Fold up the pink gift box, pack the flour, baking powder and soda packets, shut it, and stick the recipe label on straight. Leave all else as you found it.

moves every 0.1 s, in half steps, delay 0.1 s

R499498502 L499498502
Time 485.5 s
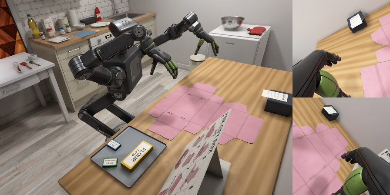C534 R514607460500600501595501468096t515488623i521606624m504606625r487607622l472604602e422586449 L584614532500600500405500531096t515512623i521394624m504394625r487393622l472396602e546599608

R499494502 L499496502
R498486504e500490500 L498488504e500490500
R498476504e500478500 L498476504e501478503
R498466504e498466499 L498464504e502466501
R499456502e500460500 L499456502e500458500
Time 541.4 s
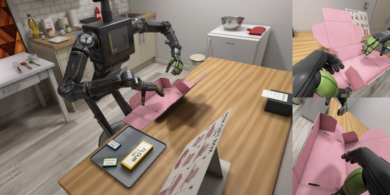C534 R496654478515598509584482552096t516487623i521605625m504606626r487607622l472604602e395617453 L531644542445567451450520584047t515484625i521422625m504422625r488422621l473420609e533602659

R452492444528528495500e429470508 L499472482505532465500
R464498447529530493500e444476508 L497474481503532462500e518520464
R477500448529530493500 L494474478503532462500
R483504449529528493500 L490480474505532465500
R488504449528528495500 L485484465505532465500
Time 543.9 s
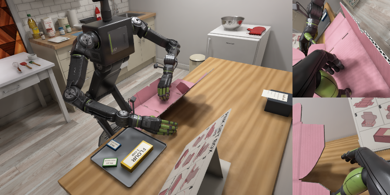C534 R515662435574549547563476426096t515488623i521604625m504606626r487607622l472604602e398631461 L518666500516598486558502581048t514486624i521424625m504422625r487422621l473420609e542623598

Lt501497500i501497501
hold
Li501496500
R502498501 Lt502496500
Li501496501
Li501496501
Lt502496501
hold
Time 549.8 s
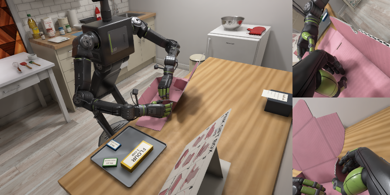C534 R516654466552527581585499447025t520531622i520578625m504565623r487574622l472576609e404644473 L519667500516598484558504581012t516461619i520440621m504427625r487423621l473422609e542624599

R508510517503504499500t499522492i500485497m501486497r500492500l500492500 Lt499532504i502473504
R507510518503502499500t499522492m501485497r500493500l500494500 Lt499533503i502472503r500499500
R505510519504500502500t498522492i500488498m501484496r500495500l500495500 Lt501531502i503474502
R503510519504500502500t498521491 Lt502528501i503477501
R505510518 Lt503525501
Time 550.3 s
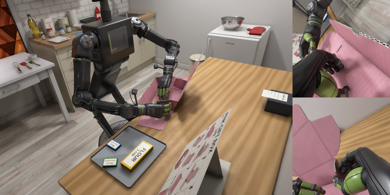C534 R516654467557525578581499441014t520537622i520568624m504564627r487563622l472566609e402645475 L518666499516598484559504581048t513483623i521417625m504422625r488422621l473420609e542624599

R508506512 Li501492500
Lt505516500i500500501
Rt501516493m500483493 Lt506513500i500505501
Lt506511500i499508501
Lt507509500i499510500
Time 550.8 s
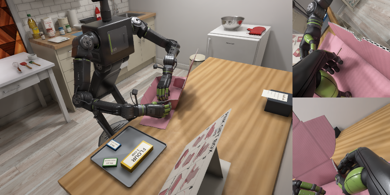C534 R517655467557524578581499441010t517541620i520567624m504564627r487563622l472564609e402646476 L517666499516598485559502581062t512492624i523407626m504422625r488422621l473420609e542624598

Lt507507500i499513500
Lt508504500i499515500
Lt508501501i499516500
Lt508498501i499517500
R500500504500498500500 L511530514t509496501i499519499
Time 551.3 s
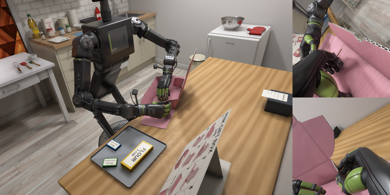C534 R517655468557524578581499441008t516542620i520566624m503564627r487563622l472564609e402646476 L518666499516598485559503581062t513495624i521413626m504422625r488422621l473420609e542624598

R500498500500500500500 L509524515t509495500i499517498
R496498500500504500500 Lt508493500i500517498
R490498502500506500500t502518492i500489497m502479493r500495500l500495500 Lt508494500
R482498505500510500500r500494500 L500522509t507494500
R476496505500514500500m502479492l500495500 L500522509t507494500i500500501
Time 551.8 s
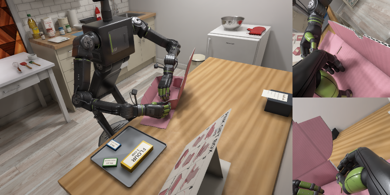C534 R516656467561524576578499438005t516544620i520564624m503562628r487560622l472562610e400646477 L519666500517598486559501581047t515489624i521431624m504422625r488422621l473420609e542623598

R473496508500518500500t503518491m502478491r500497500l500497500 Lt506493501i500498501
R472496509500520500500t503518492r500497500l500497500e449492502 Li500495501
R474496510500520500500t503516493 Lt503494501i500493501
R474496508500520500500t502514494i500495499m501480491 Lt501494500i500493501
R477496507502516501500t501511496i500497500m500481492 Lt499495500i500494500
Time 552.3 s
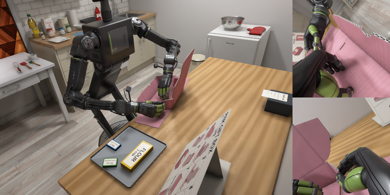C534 R510656468574525563565499424002t517544620i520562623m505560629r487555622l472557609e388645478 L519666501517598487558500581045t521485625i521427625m504422625r488422621l473420609e542623598

R482494507501514498500t501508497i500499500m500483492 Lt497495500
R489494506501508498500t501505498i500501500m500484493 Lt496496500i500496500
Rt501502499i501504501m501487494 Lt495497500
Rt500499500i501505501m501488495 Lt494497500
Rt500498500m501489495 Lt493498500
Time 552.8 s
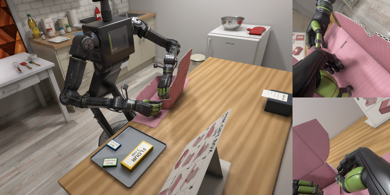C534 R507656469579525557559499419005t516541622i521564624m503558629r487555622l472557609e382644480 L518666501517598488558500581045t521483624i521423625m504422625r488422621l473420609e542623598

Rt501501500 Lt492498500
Rt501504499i500499500 Lt491498501
Rt501508498i500498500 Lt490498501
Rt501511496i500496499 Lt490498500i501499501
Ri500498499m501493497 L508516501t490498500
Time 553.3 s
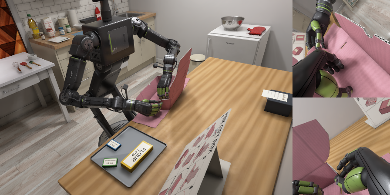C534 R507655469579525557559499419007t516538623i521565625m503555628r487555622l472557609e382644480 L518666501516598488558501581046t518484625i521422625m504422625r488422621l473420609e542623598

Ri500498500m501491497r500498500l501498500 L510498502497500501500t490498499e505494509
Rt501508497 L512486512499492502500t501501500e509488515
Rm500491497 L514482523498482499500t505502500
Rt500502500i500501500l500499500 L515484535498476499500i499501499
Rt499497501i500503500m500495498 L516490538500474500500
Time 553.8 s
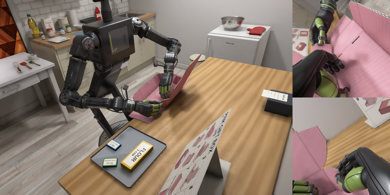C534 R507656468579524557559499419000t517542622i521563624m504552627r487553622l473555609e382644480 L521664504517598488551502586046t513483625i522422626m504422625r488422621l473420609e544622601

L515494531500478500500t501501500
Rr500499500l500499500
Rt499499501
L500498500500500500500
hold
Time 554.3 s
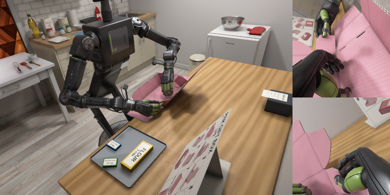C534 R507655469579524557559499419004t517538623i521566624m504549626r487552622l472554609e381644480 L523663508518598490540502592047t514484625i521423625m504422625r488422621l473420609e544622608

Rt499500500i500500501m500498499
Rt499499500
L496496505
Rt499499500i500501500m501498499
Rr500499500l500499500
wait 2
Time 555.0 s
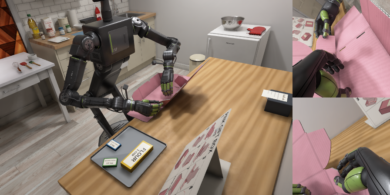C534 R507655469579524557559499419006t516536624i521567625m504548626r487551622l472553610e381644480 L523663509518598490540502592047t514484625i521423625m504422625r488422621l473420609e544622608

R500498500i500499500 L510502511500504500500
R500500500e500492489 L523504521500508500500
Re500492489 L528506525500510500500
Rt499500500 L526506525500510500500
L527506523500510500500
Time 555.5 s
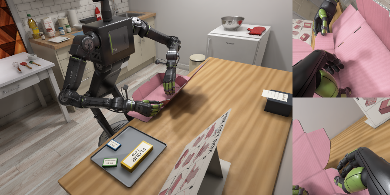C534 R507656469579524557559499419006t516536624i521566625m504548626r487551622l472553609e381643479 L528664513518598489545501589047t514484625i521423625m504422625r488422621l473420609e545620612

R500498500 L528504521500510500500
R502498495 L523502508500508500500
R507496488500502500500 L517500492
R511498481500504500500 L517500477500504500500
R512498477500504500500 L522500470500506500500
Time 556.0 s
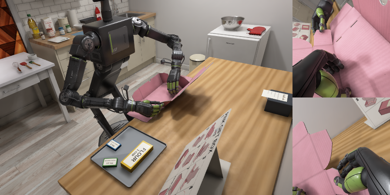C534 R508656467579524556558499419006t516536624i521566625m504548626r487551622l472553609e382643478 L534665514517598488551502586047t514484625i521423625m504422625r488422621l473420609e546618615

R514498473500506500500 L525498467500506500500
R517498472500506500500 L525496467500504500500
R515496476498506499500 L521498472500504500500
R511496481 L519498478498504499500
R506498487500504500500 L513498486
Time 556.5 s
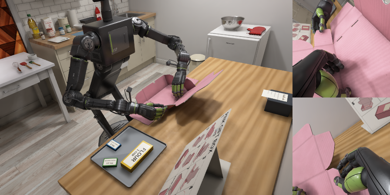C534 R513656459582525552554499416006t516536624i521566625m504548626r487551622l472553609e387644477 L540665505516598487556502583047t514484625i521423625m504422625r488422621l473420609e546618606

R503498493 L503498493500502500500
L477496498
L452494505
R499498502 L441498515
L447504521
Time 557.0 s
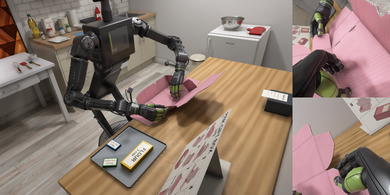C534 R513656458582525551553499415006t516536624i521566625m504548626r487551622l472553609e389644477 L535665504516598487557502582047t514484625i521423625m504422625r488422621l473420609e545619603

L468510514
L489518506
L499522502
L501530503t501499500
L502532505t502498500
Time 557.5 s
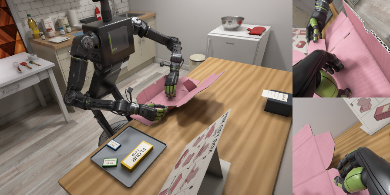C534 R513656458582525551553499415006t516536624i521566625m504548626r487551622l472553609e389644477 L529666506516598486556502582048t514486624i520423625m504422625r488422621l473420609e545620606

Li501498501
Lt503497500
Lt503496500
Lt503496501
Lt504495501
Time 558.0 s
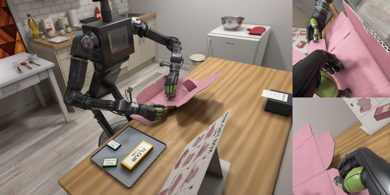C534 R513655458582525551553499415006t516535624i521566625m504548626r487551622l472553609e389644477 L529666506516598486557503582048t514486624i520423625m504422625r488422621l473420609e544621606

Li501497501
hold
R503500497 Lt504495500i502497501
hold
Lt505495500
hold
R499500493 Lt504494500i501497501
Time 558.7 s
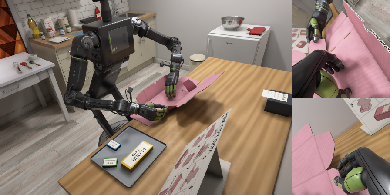C534 R513656458582525551553499415006t516535624i521566625m504548626r487551622l472553609e389644477 L529666506516598486556503582048t514485624i521423625m504422625r488422621l473420609e545621606

R496496483497498501500
R491494470493498501500t500498500i500502500m500502500r500502500l500502500
R484494456489496504500t500495500i500505500m500505500r500505500l500505500 Lt505494500
R486496448485494504500t500489500i500511500m500517500r500518501l500516500
R494500443481494505500t500479500i500521500m500534502r500527500l500523501
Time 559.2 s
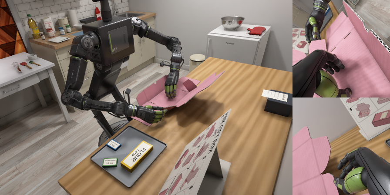C534 R511655450581529551555495417013t516532624i521569625m504551625r487554622l472556609e388641473 L529666506516598486557503582048t515485624i521423626m504422625r488422621l473420609e545621606

R512506448481492505500t500470500i500530500m500534500r500531500l499533499 Lt505493500i500497500
R526516457480492506500t500470501i500526500m500533500r500533499l500532495
R537524470478492506500l500520495 Li500496500
R543526486478492506500t499488499m500514499r500514499l501511495
R545520507481494505500i500499500m500507499
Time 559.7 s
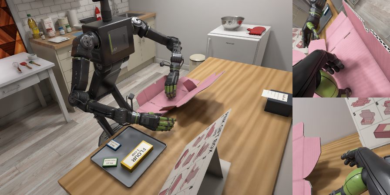C534 R516659440575542551562481424089t515495625i521603625m504596626r487598622l472597606e398642472 L529666506516598486557502582048t514485624i521422625m504422625r488422621l473420609e545621606

R543512527485496504500
R530506531490498502500 Lt506493500
R514502517
Lt506493500
hold
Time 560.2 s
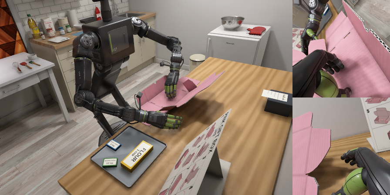C534 R523661445573549548565476428094t515492624i521601625m504601625r487601622l473598605e405643472 L529666506517598486557502582047t515484624i521422625m504422625r488422621l473420609e545620606

hold
R501484512507488505500t500496499i500504499m500505500r500506500l499506497 Li500498501
R502472525510476511500
R502476529516472509500
R504488530521474507500 Lt506492500
R509492530524478506500i500501500m500501500
